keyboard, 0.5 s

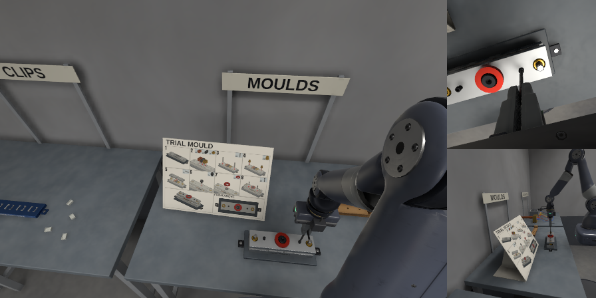R 260 643 303, 0 100 -3, 99 0 -10, 4. Base. Camera 796, 0 69 72, 100 0 0

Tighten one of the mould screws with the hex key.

> a1 r2 s1 q55 x4
